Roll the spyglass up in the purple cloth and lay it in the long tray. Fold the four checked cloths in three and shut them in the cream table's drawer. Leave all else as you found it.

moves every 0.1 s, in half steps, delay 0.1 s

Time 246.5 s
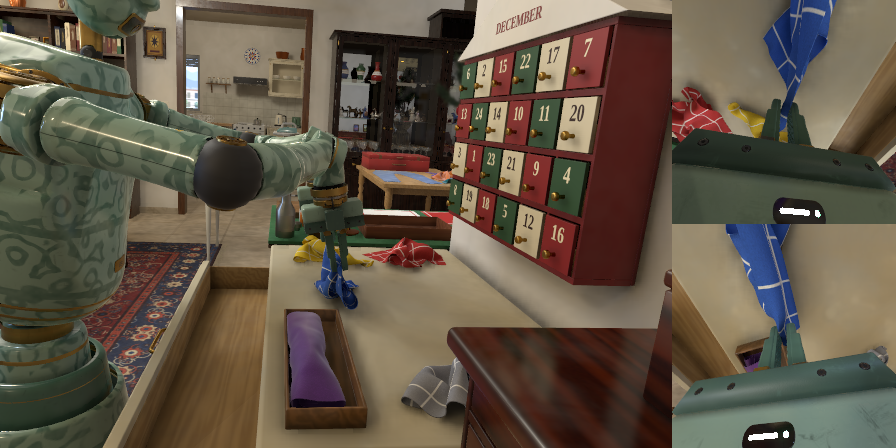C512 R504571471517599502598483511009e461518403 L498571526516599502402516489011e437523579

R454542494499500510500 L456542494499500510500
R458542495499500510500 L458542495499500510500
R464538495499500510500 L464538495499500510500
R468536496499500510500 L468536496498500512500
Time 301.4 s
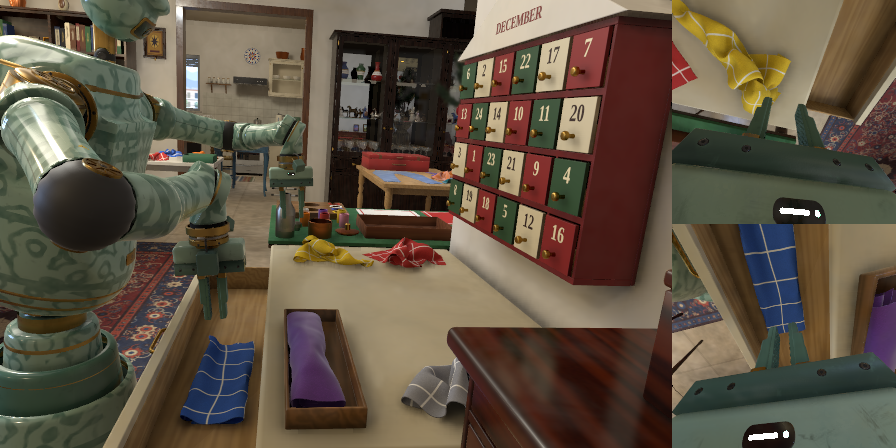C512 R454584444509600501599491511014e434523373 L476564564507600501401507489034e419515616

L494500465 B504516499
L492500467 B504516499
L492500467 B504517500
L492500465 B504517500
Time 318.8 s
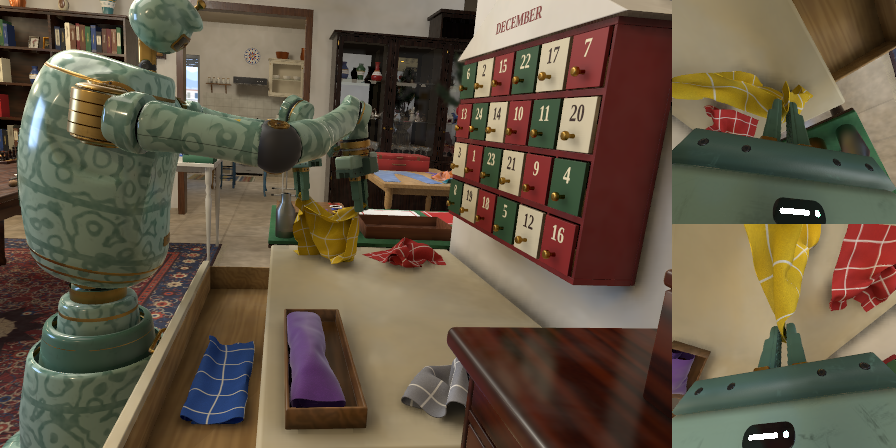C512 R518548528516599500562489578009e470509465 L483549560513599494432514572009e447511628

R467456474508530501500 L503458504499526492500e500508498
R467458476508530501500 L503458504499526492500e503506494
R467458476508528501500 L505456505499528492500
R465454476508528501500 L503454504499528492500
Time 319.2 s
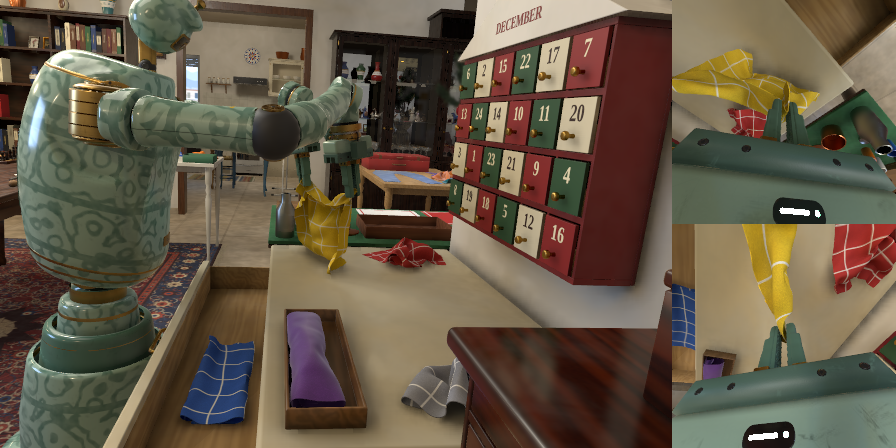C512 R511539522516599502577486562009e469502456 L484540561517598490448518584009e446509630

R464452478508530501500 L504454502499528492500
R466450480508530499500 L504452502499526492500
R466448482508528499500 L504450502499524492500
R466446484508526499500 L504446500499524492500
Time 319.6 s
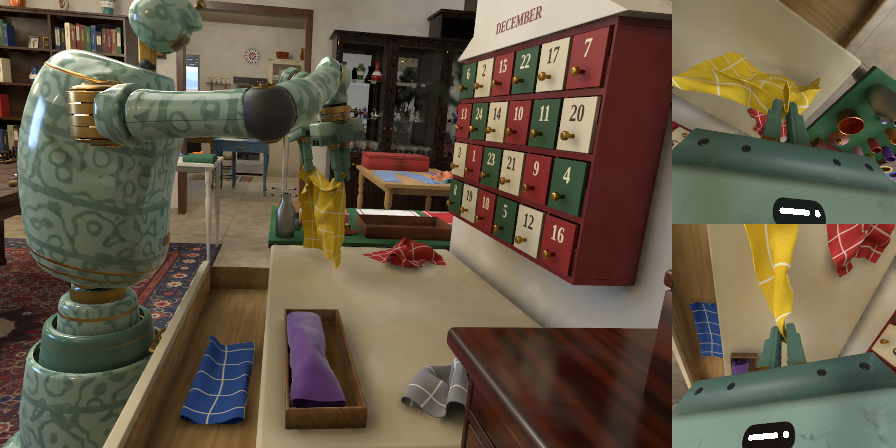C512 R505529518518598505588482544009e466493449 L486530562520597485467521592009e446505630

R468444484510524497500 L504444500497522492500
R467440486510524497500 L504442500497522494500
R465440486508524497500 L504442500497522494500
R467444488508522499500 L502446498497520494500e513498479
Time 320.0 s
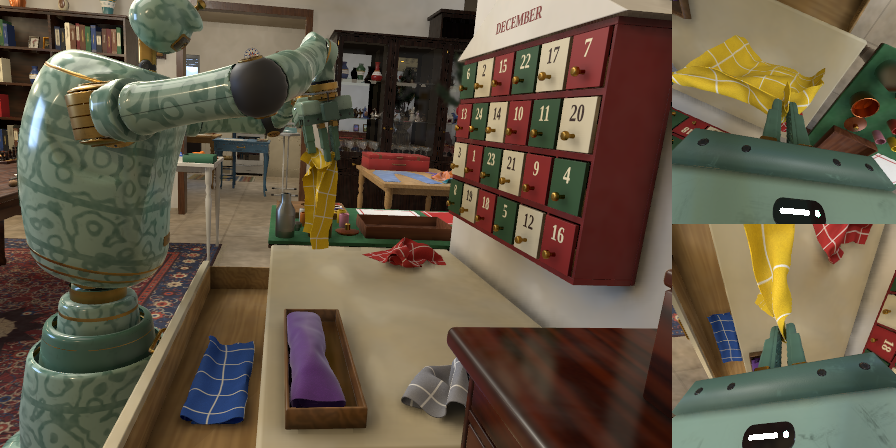C512 R498517515521597508594478526009e463483443 L487518562522596480484524596009e446500630

R475458491506518499500 L502458498497516494500
R484472496504512498500 L500472498498510496500
R490488499
R494496499
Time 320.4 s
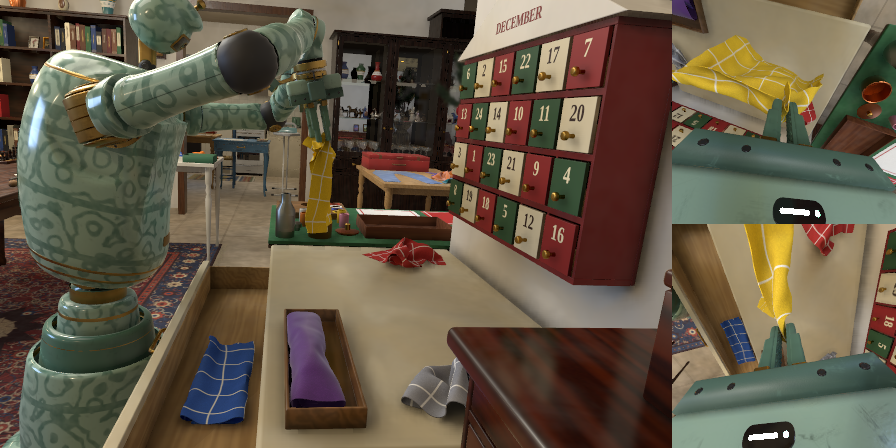C512 R494510513523597509596476515009e460478441 L488511562523594476494526597009e447497629

hold
L498498500
hold
hold
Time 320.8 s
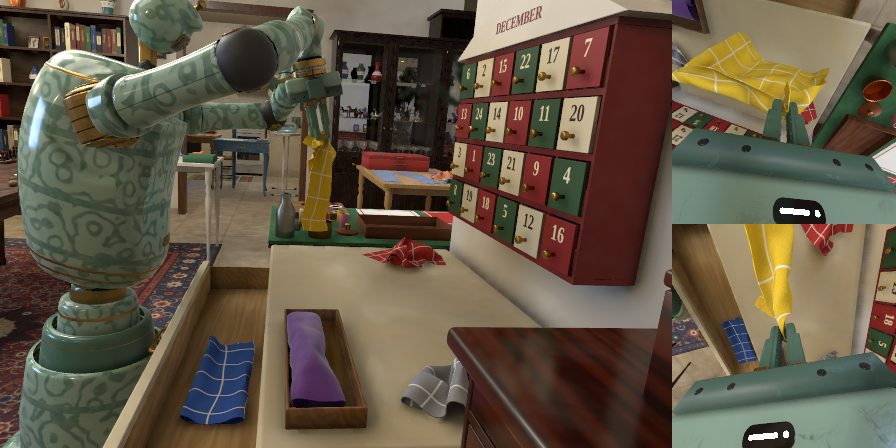C512 R494509513523597509596476515009e460477441 L488511562523594476494526597009e447497629

hold
R496500502
R496498503
hold
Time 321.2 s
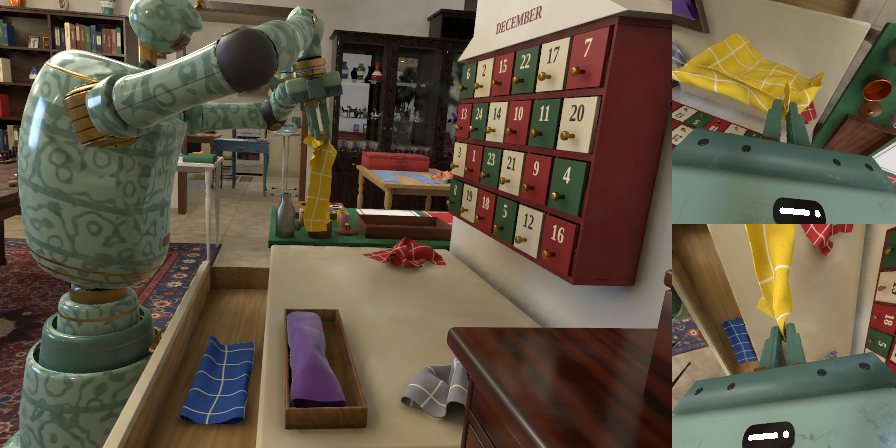C512 R494509513523597509596476515009e460477441 L488511562523594476494526597009e447497629

hold
hold
hold
hold
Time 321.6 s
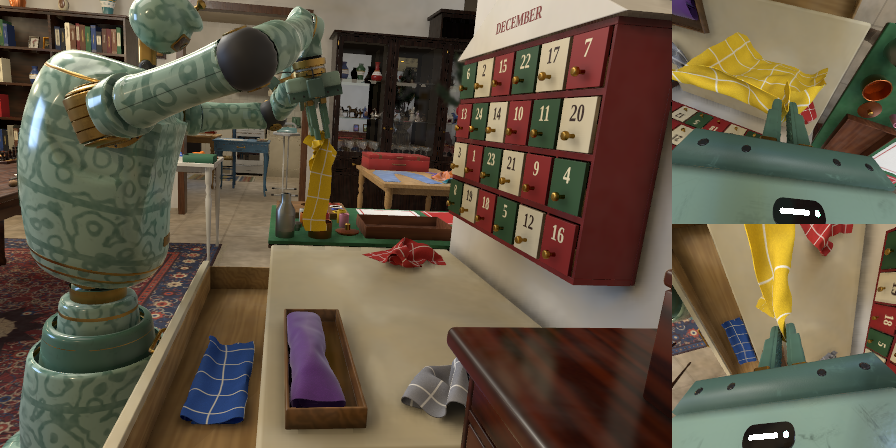C512 R494509513523597509596476515009e460477442 L488511562523594476494526597009e447497629

hold
hold
hold
hold
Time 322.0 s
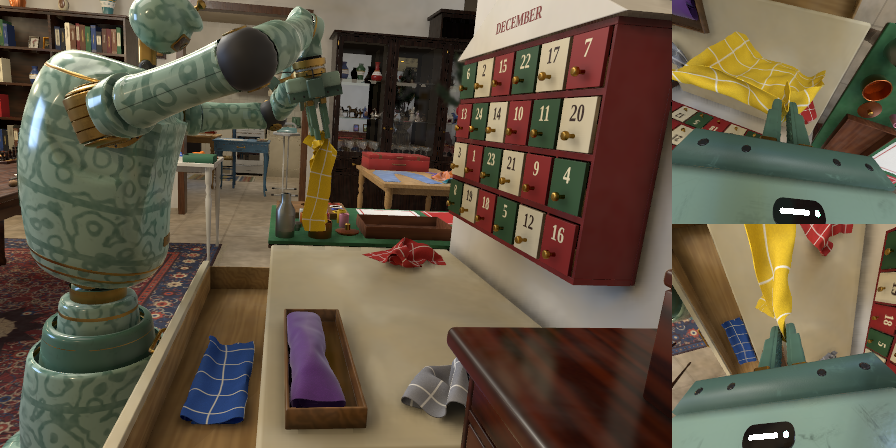C512 R494509513523597509596476515009e460477442 L488511562523594476494526597009e447497629

hold
hold
hold
hold
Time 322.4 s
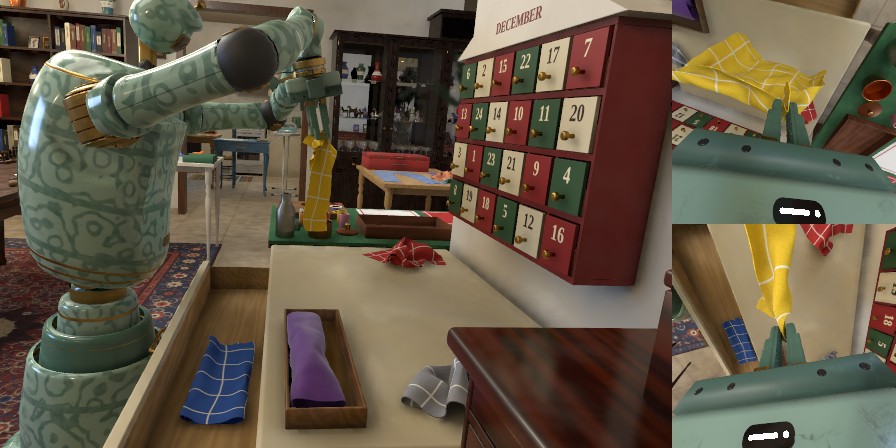C512 R494509513523597509596476515009e460477442 L488511562523594476494526597009e447497629

hold
hold
hold
hold
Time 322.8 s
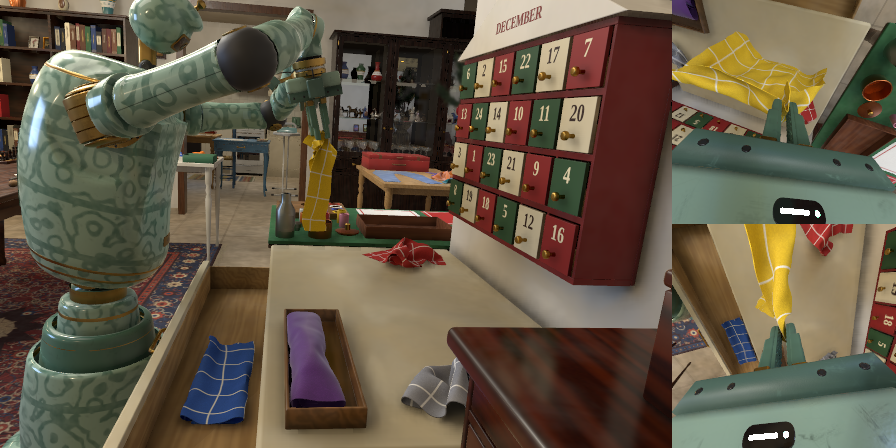C512 R494509513523597509596476515009e460477442 L488511562523594476494526597009e447497629

hold
hold
hold
hold
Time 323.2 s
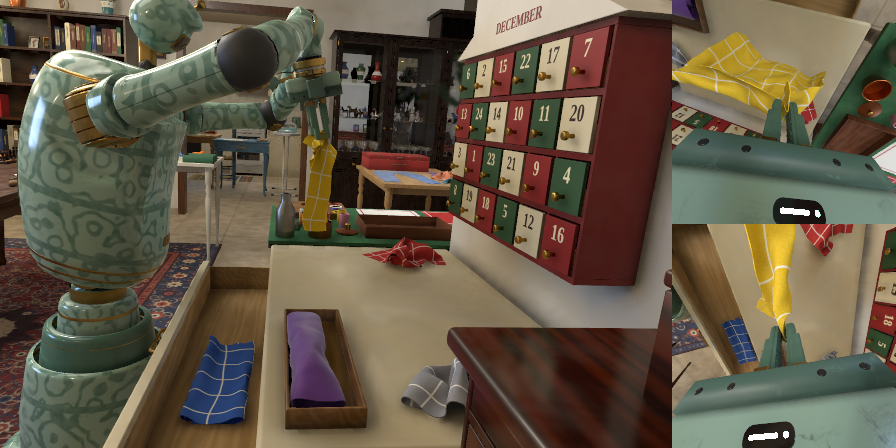C512 R494509513523597509596476515009e460477442 L488511562523594476494526597009e447497629

R489504493500500502500 L487502492
R478510485502502504500 L475506487498502502500
R461516471503502506500e502532480 L460512477496502503500
R448524462503502508500 L447518470495500505500
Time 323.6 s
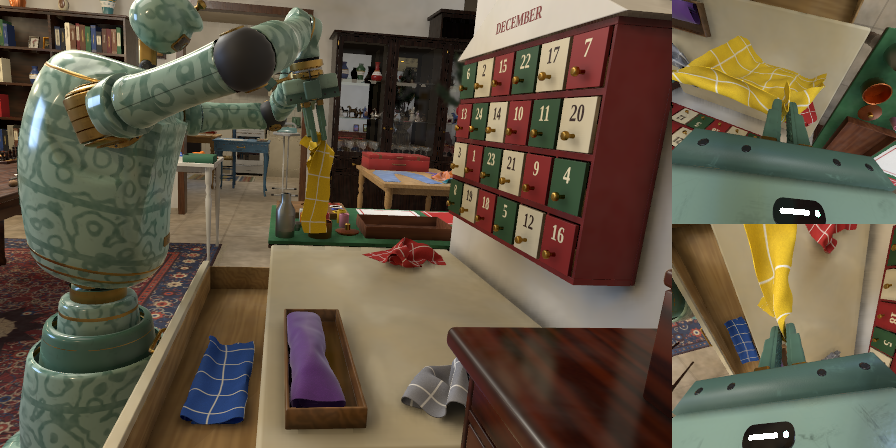C512 R491511511521597509596477513009e459478440 L485512561522594475495526596009e446498629

R442530461503504510500 L441524469495500505500
R440534467503504512500 L439528473495502507500
R438538477502504514500 L440532481493502509500
R439540487503502512500 L439536487495500509500e500546500
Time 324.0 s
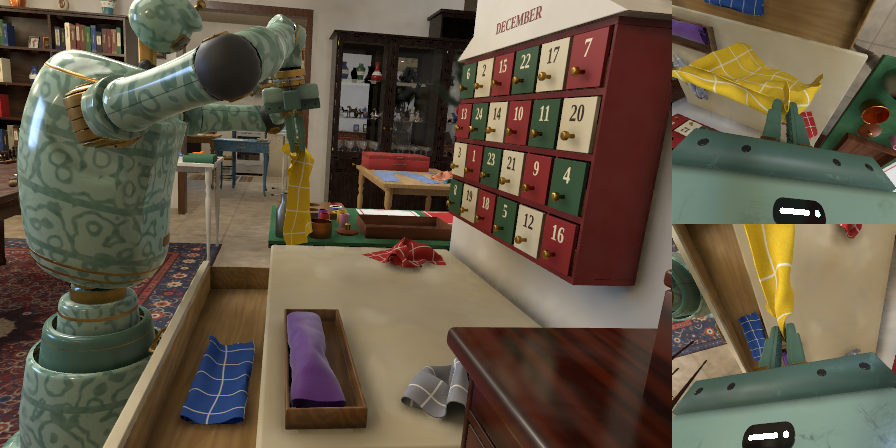C512 R478518504514598511598485510009e455483428 L472518554517594471494530595009e446501631

R438544493501500512500 L439540491497500510500
R438546493499498512500 L438546493499502512500
R448546494499498512500 L448548494499502512500
R464546498499500512500 L464546494499500512500
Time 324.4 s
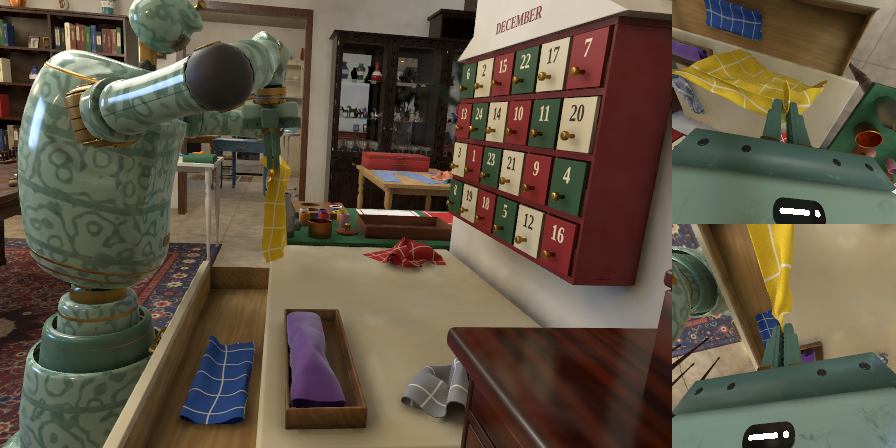C512 R467528502506599511599493511003e454487425 L461527553510595470492531595009e445508632

R484544498499500510500 L486542496499500510500
R500542500499498508500 L502540500499500506500
R510538501 L512538501500500504500
R516536504500500504500 L516536502500500504500
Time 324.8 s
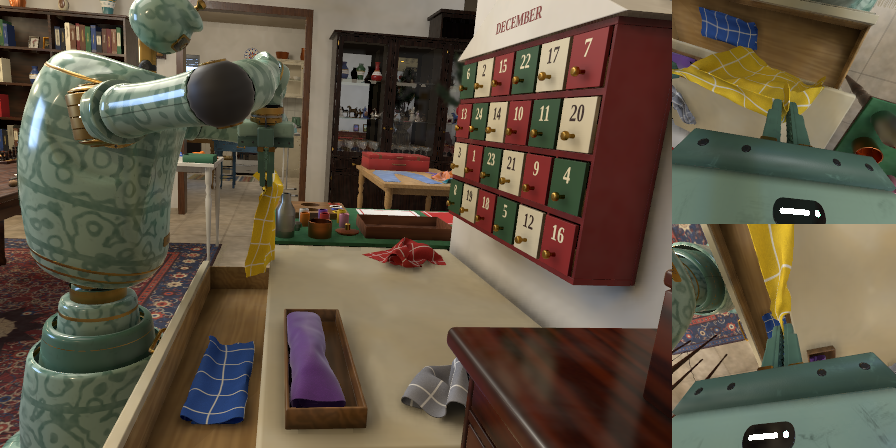C512 R466537502500599511599499511003e455493425 L460536553504595469490531594009e443515633

R522532505500500504500 L522534503500500504500
R526530503500500504500 L528530503
R530530504 L532528504500500502500e498544482
R534528504500500502500 L534526502
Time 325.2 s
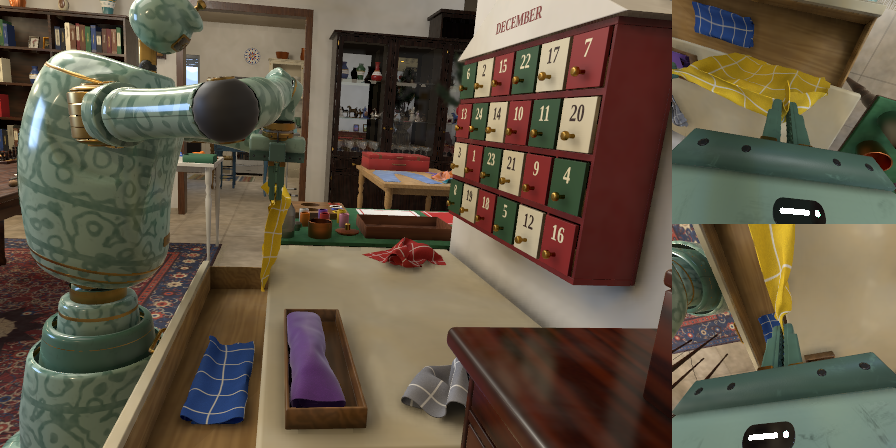C512 R472543503497599510599502511003e457498426 L467543554501595469489531594009e443522632

R536528506500500502500 L534528502500498502500
R534530506500500502500 L536528504500498502500
R534532504 L536530504
R534532504500500500500e515542528 L534532504
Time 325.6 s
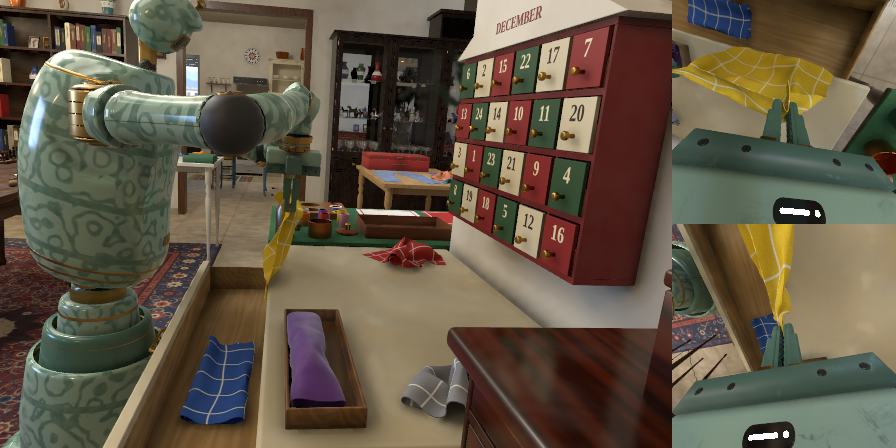C512 R480550504495599510599504511003e459503429 L475549555500595469488531594009e442527629

R534534506 L534534502500500500500
R534534506500500500500 L536534504
R534534504 L536534504
R534534504500500500500 L534532504498500500500
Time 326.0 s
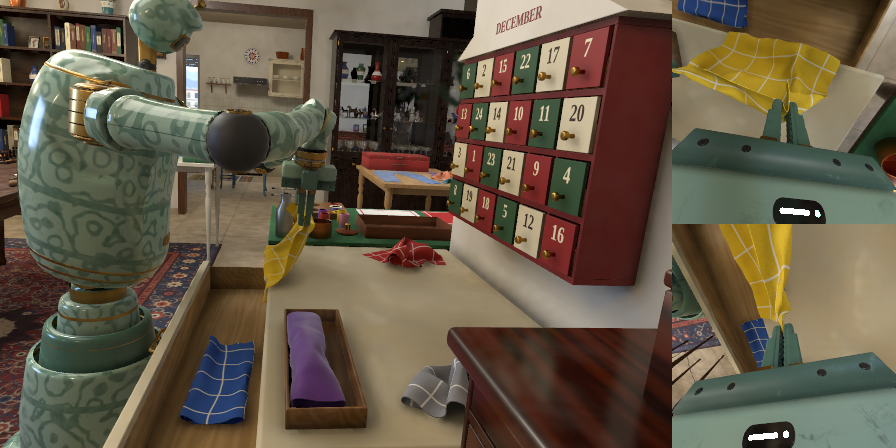C512 R488557505494599510599505511003e460509432 L482556555499595469488530594009e442532626

R534534504 L534532504
R534532506500500498500 L534532504500500498500
R532532506500500496500 L532532502500500496500e505532460
R530532506500500496500 L532530504501498494500
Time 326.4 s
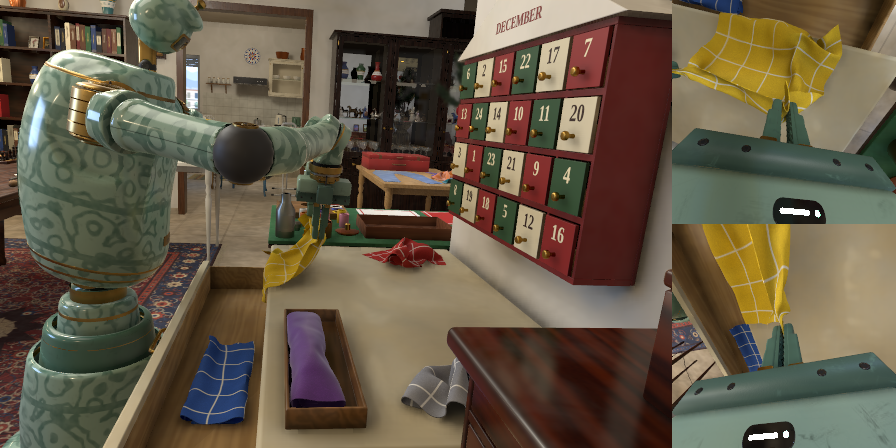C512 R496564506494599510599505512003e462513436 L490563556499595469488531594009e442537622

R532532504501500494500 L532530504501498494500
R532530504 L534528504501500494500
R530530504501500494500 L530530502501500494500
R526528503 L528526503
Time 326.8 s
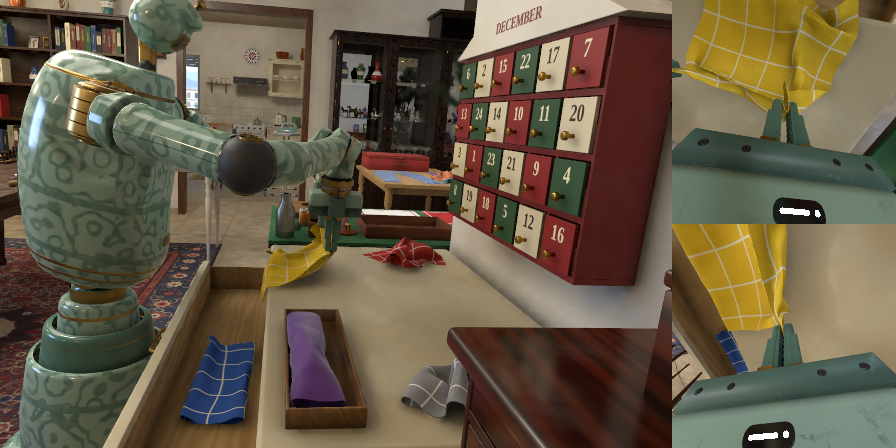C512 R503570506497599510599502512003e462518439 L497570557502595469489531595009e441541618

R518520504 L520518502
R510512501 L510512503
R504504500 L502506500500500496500
L498500500
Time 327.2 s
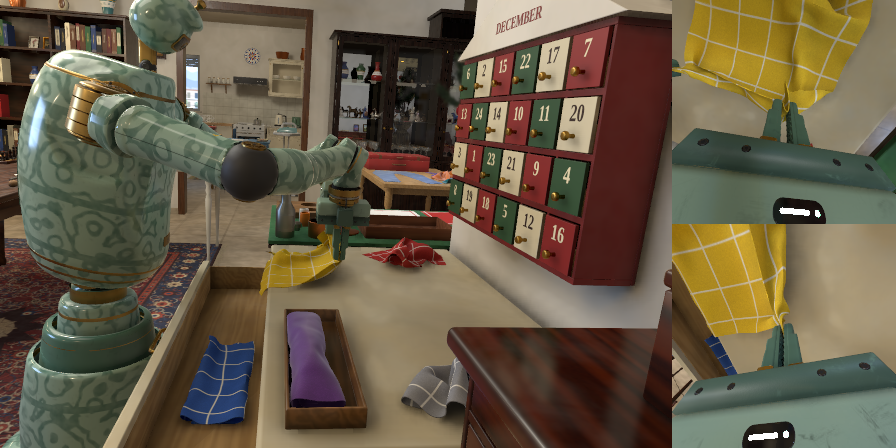C512 R507574507498599510599501512003e463520441 L501573557503595469489531595009e441543616

R498498500500500498500
R496500500
hold
hold
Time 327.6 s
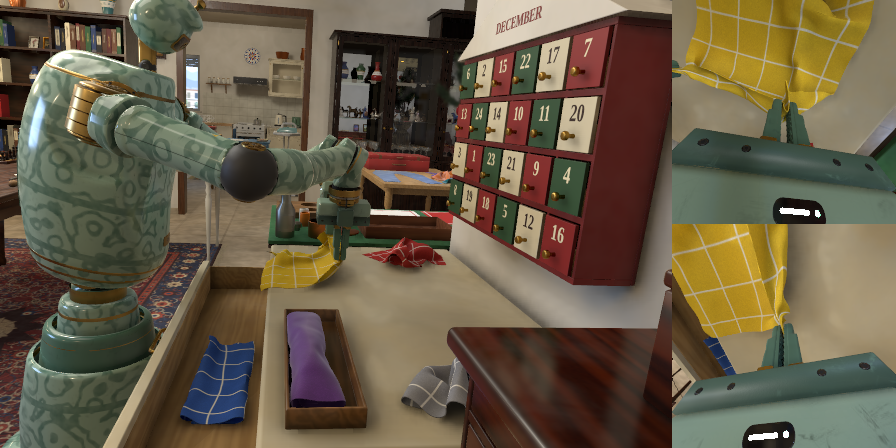C512 R507574507498599510599500512003e463520441 L501573557503595469490531595009e441543616

R496500500502502498500 L498498500504498500500
R498500500 L498500500508498501500
R498500500504500498500 L498500498516500500500
R500502500506500497500 L498502500522500501500
R500502500506500497500 L500502500526498501500
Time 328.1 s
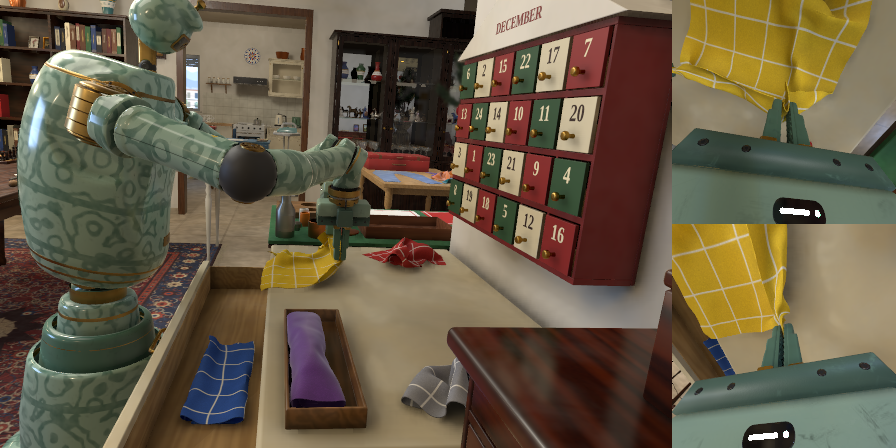C512 R507574507499599512599499511003e462521440 L501573557503597477489523597009e444540614

R500502500506502497500 L500502500526498499500
R500502502506502497500 L500500500526500499500
R498502500506500497500 L498500500528500501500
R500502500506500497500 L496500498528498501500
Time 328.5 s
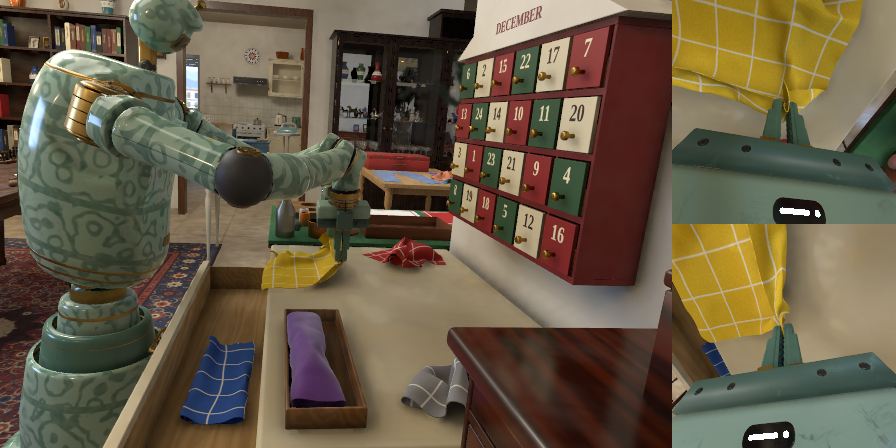C512 R508574507502599516599497510003e461522439 L502574557503600494489507599009e447536610

R500502500508500497500 L498498500528498499500
R500502500508502497500 L498498500526498499500
R498502500506502497500 L496498500526500501500
R498502502506500497500 L496498500528500501500
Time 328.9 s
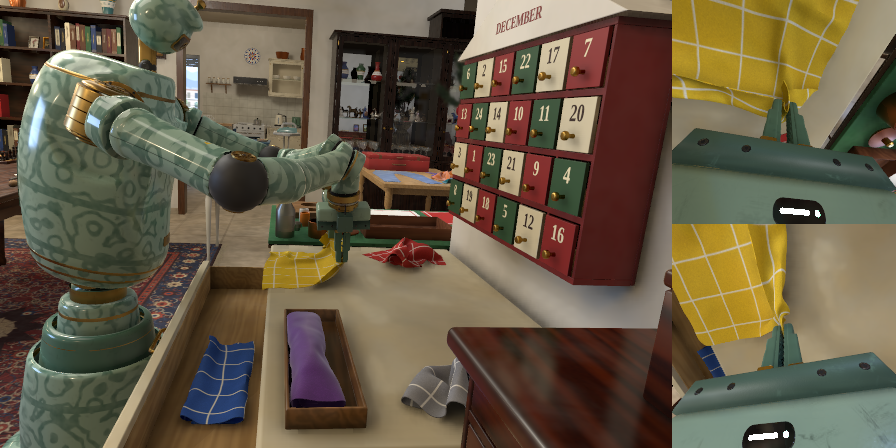C512 R508575507504597522599494509003e459524436 L502574557502599516487484598009e452529602

R500502502506500497500 L498498500528498499500
R500502500506500497500 L496496498526498499500
R500502500506502497500 L496496498522500499500
R498502500504502497500 L494496499518500500500e506488452
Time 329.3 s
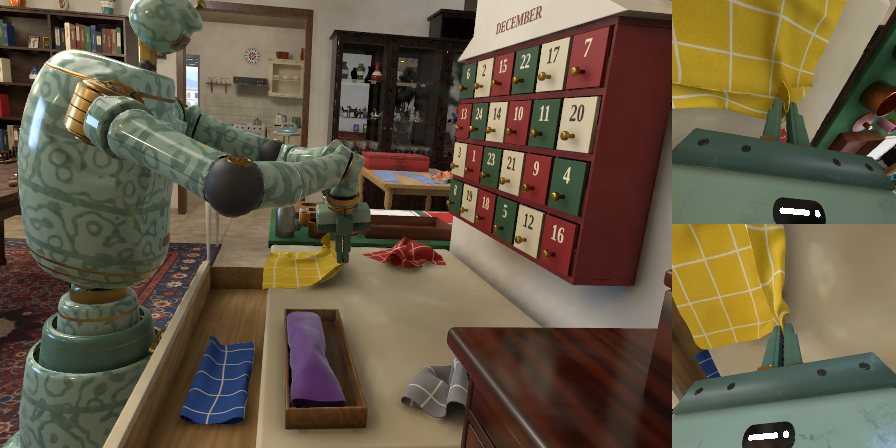C512 R509575507506596527599491509003e458525434 L503574557502593536487465593009e454524593

L494496499512500499500
R498500500502500498500
hold
L492496501
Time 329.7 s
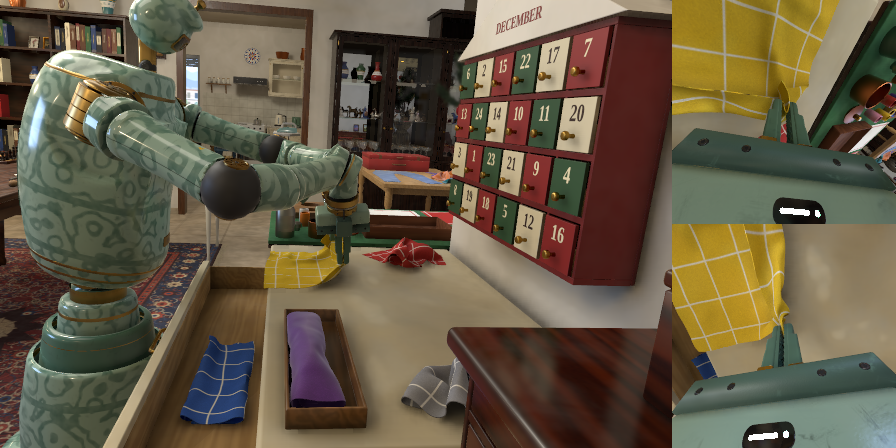C512 R509575507508596529599490508003e457526434 L503574557502590543487458590009e455522591

hold
hold
R496504500 L492500499
R494508499500500498500 L490506501
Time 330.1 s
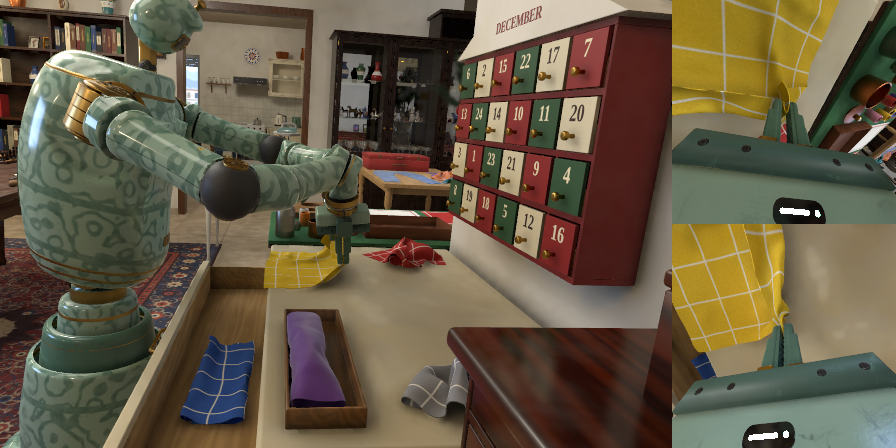C512 R509575507508595529599490508003e457526434 L503574557502591542487458590009e455522591

R490512499501502494500 L486512500500500496500
R484512498501504490500 L480512500501500494500
R476510497502504486500 L472508499501498492500
R472506499502504484500 L468504498501498490500
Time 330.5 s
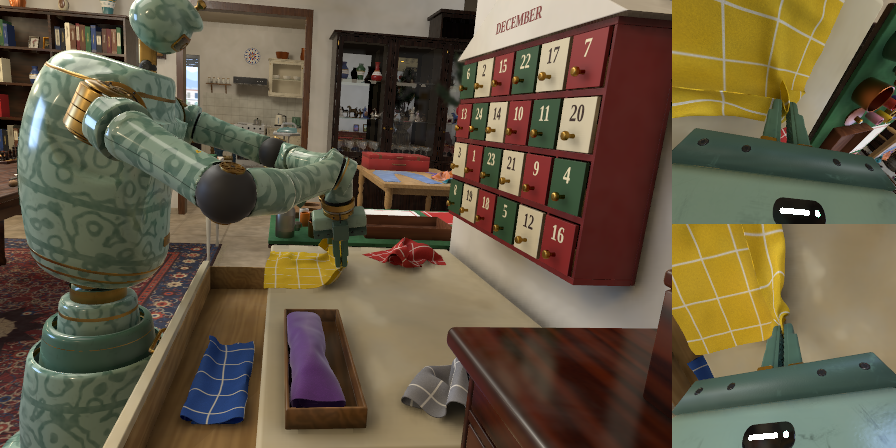C512 R508577507512595529599486507003e455528432 L502577557504590543486458590009e454524592

R472506497502504482500 L468502496501500490500
R472506497502504482500 L468504494501500490500
R472510497502504484500 L468508494501500490500
R472512497502504484500 L468510496501500490500
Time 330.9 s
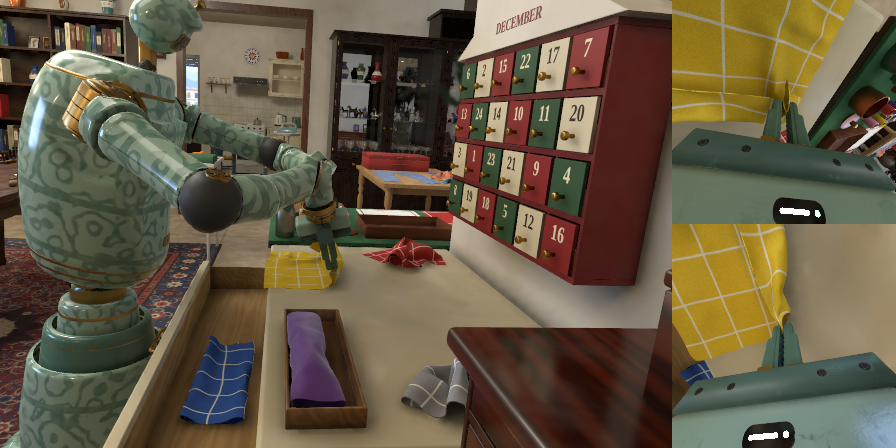C512 R502579506526592530596472503003e450531425 L495579556511589544483458589009e454525597

R472514499502504484500 L470510496501500490500
R474514499502504484500 L472510497501500490500
R476516499502504484500 L472512495499500490500
R476516497502504486500 L472516497499500492500
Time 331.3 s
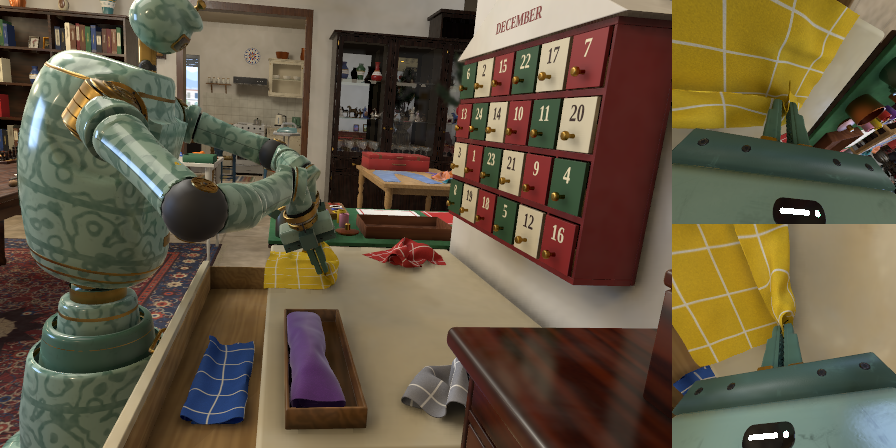C512 R497582506537588530592462500003e445535422 L490582556518588544480459589009e453526599

R476518495502504486500 L472516497501500492500
R478518497501504488500 L474514497501498492500
R482514498501504492500 L480510496
R488508501501502494500 L486506498500500498500
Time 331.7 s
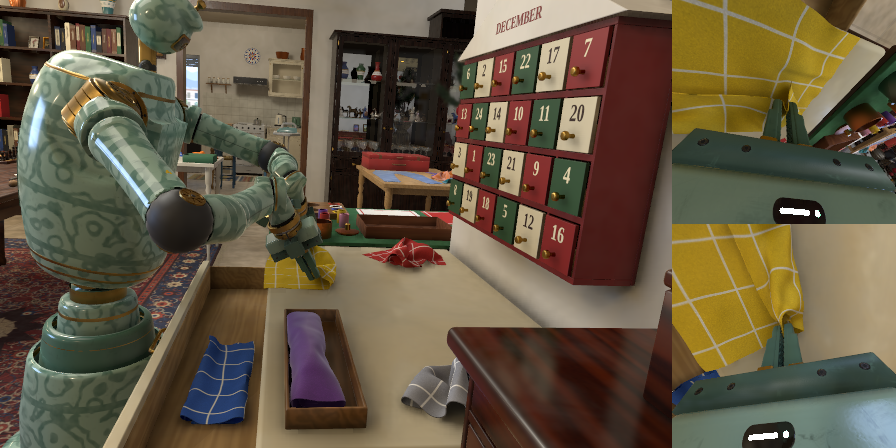C512 R493585505545584530588454497003e441538420 L486585555522587545477460589009e453528600

R492504499
hold
hold
hold
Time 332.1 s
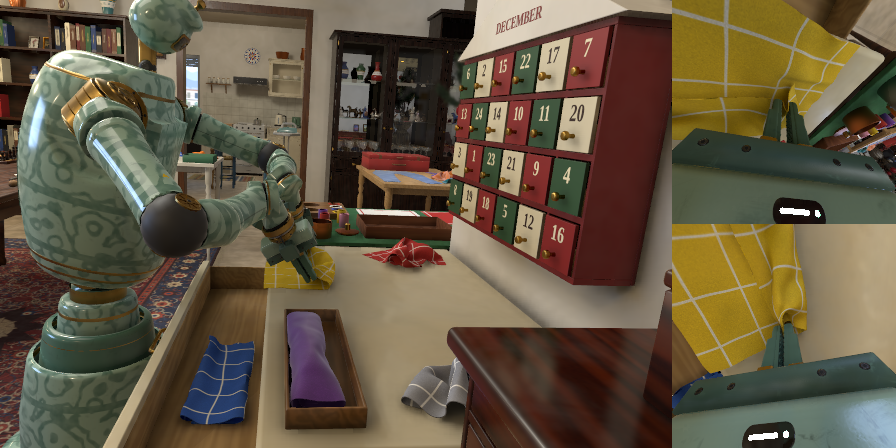C512 R492586505547583529588452496003e440539420 L485586555523586545477460589009e453528600

R498502502500500500511 L496498498500500498511
hold
hold
R496500500
hold
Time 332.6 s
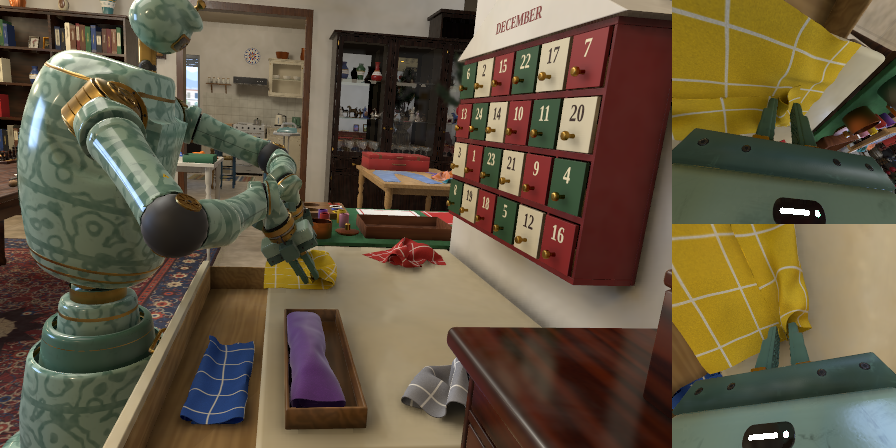C512 R492586505547583530588452496014e440539420 L485586555523586545477460589020e453528600

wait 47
R494502499498500500500 L494498501498500500500
R492502497496500502500 L494500503494502501500
R490504497496498503500 L491504507488504501500
R489504495493498505500 L491506511484504500500
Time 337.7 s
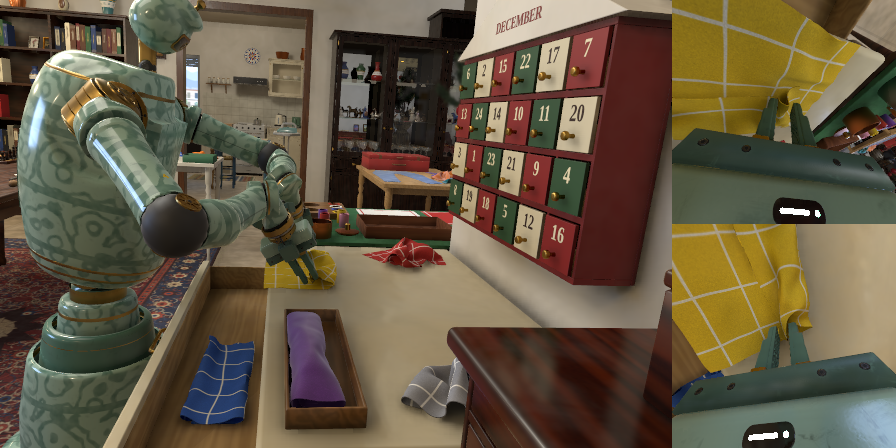C512 R492586505546584528588452497014e441538420 L485586556523588542478462590020e451530603

R489504493491498507500 L492504515482504500500
R489502495491498507500 L494504517482506502500
R487502494491498507500 L492502519482504502500
R485500494491498507500 L491500523484502502500e469534539
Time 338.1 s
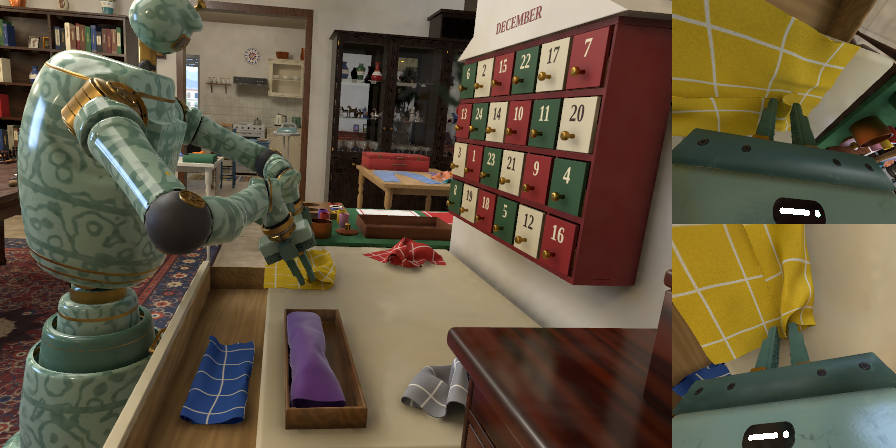C512 R490587504542588524590457501014e442537421 L484587559523593530482474595020e447535613

R487500492491498509500 L493498525484502502500
R487500492491498509500 L491500525483502504500
R489498495493498509500 L491498521483500504500
R490494497493500509500 L494496517483498504500
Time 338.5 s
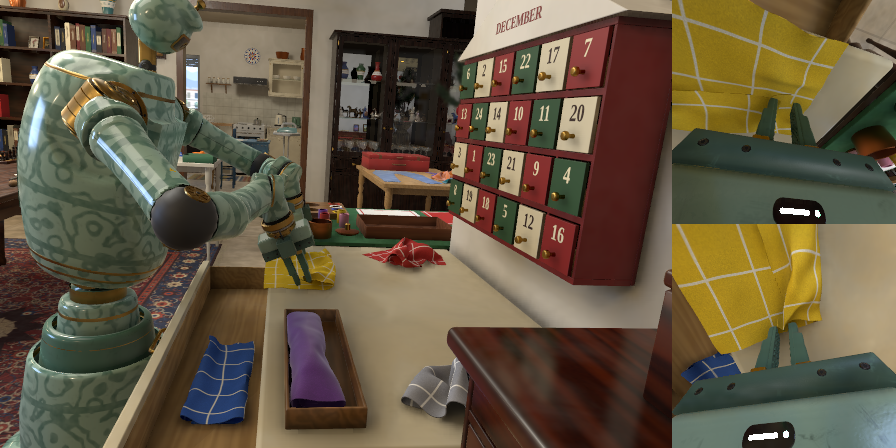C512 R487586502536591519593463505014e444535422 L483587565521596518483486598020e441538623

R492494497493500509500 L494492513487490505500
R496492500493498507500 L495490511489480505500
R498490500493498507500 L497486508491474505500
R500486502493500509500 L499484508493472505500
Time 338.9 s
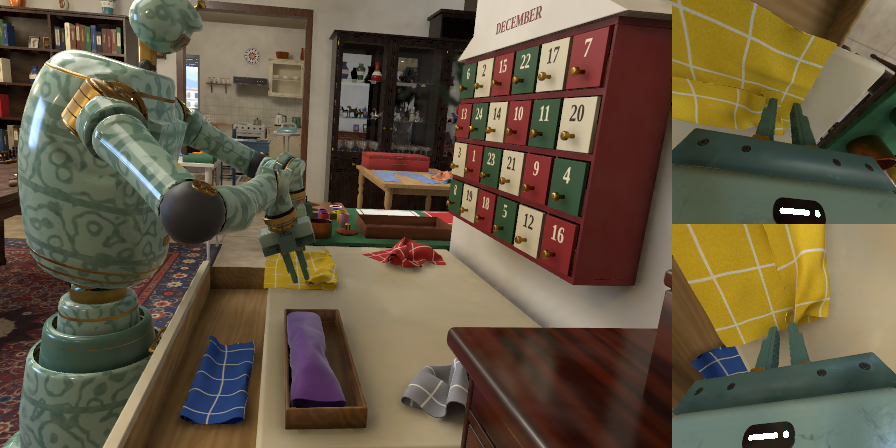C512 R487585502530594515595469507014e447533424 L482586568517598510474494596020e439537627

R502482502495500509500 L501480508493470505500
R506482503495500507500 L501480506493470505500
R506482503495500507500 L503478504493472505500
R503484504493500509500 L503480504493472505500
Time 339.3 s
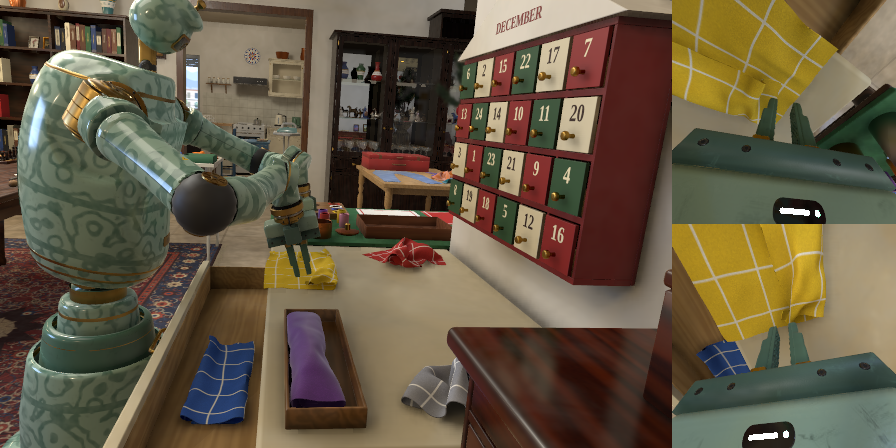C512 R488581502524596512596475508014e451530426 L483582569511599508454497589020e440533628

R505484505493498509500 L506482503494472503500
R505486505495498507500 L504488502494472503500
R503492504495500505500 L504492500494472503500
R504496502495500505500 L506496501496470503500
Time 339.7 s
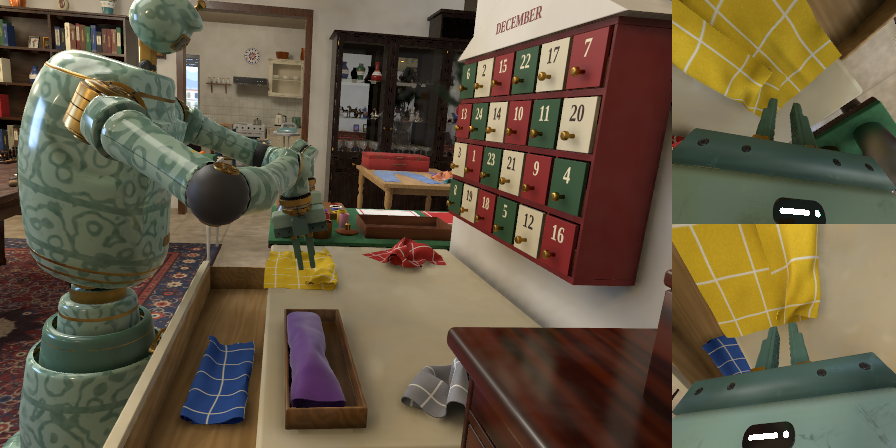C512 R490578503518598508598481510014e455527430 L485579570506600505437500578020e441530629

R506498503497500506500 L506498499498470502500
R507500505497500506500 L504500498498472502500
R505500505497500506500 L506498501498472500500
R505498505497500506500 L506500501498470500500
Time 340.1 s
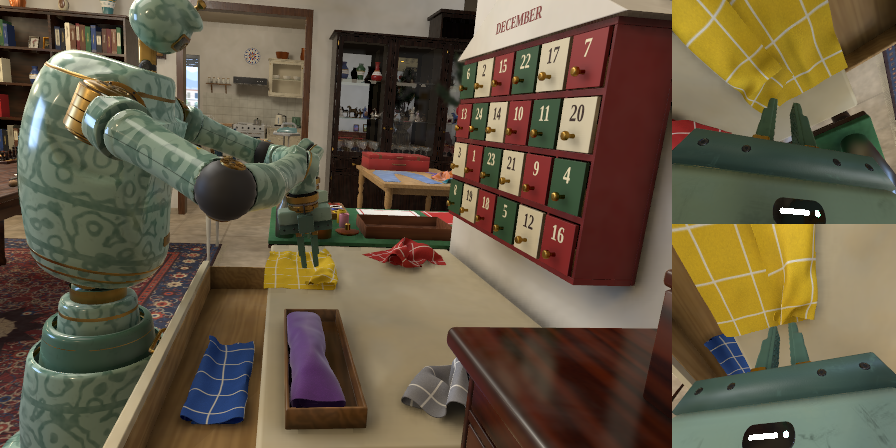C512 R492578504514599506598486510014e457526432 L486579570504600504422500563020e442528628

R505498505498500504500 L506500499498470500500
R507500505498500504500 L506500499498470502500e509510479
R507500505498500504500 L508498499498470502500
R507500505497500506500 L508500499498470502500
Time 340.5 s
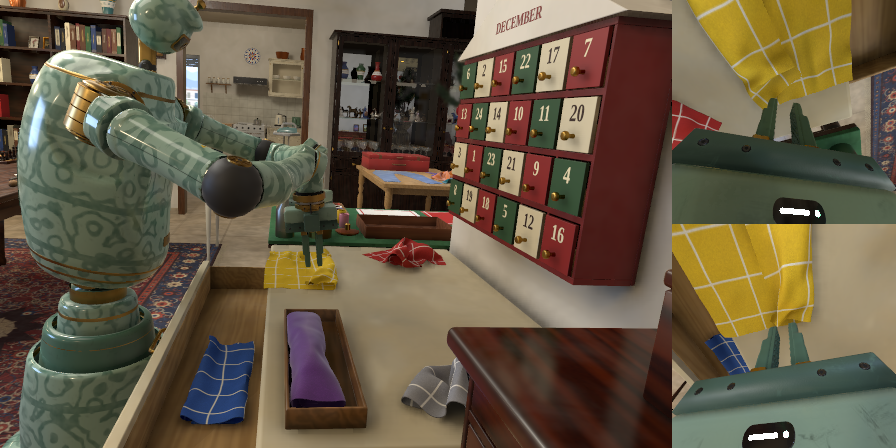C512 R493578505510599504599489510014e458525434 L488578570503600504411501546020e443528628

R507498505 L508500499498470500500
R507500505498500504500 L506500499498472500500
R507500505497498506500 L508498497498472500500
R507500505 L508498497498470500500
